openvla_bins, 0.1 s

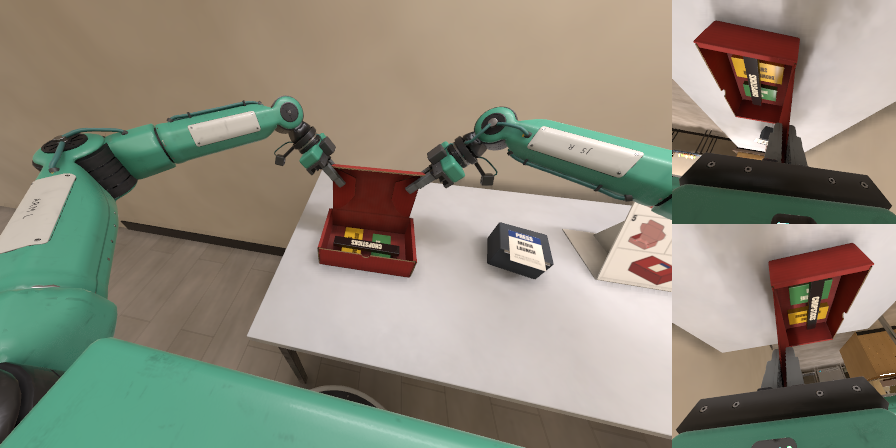R 198 -98 589, -64 46 62, -18 70 -70, 7. L 13 -119 615, 63 63 46, 19 -69 70, 7. Base. Camera 542, 0 -70 -72

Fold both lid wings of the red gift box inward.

128 129 127 128 128 128 37 128 129 128 128 128 128 37 128 128 128
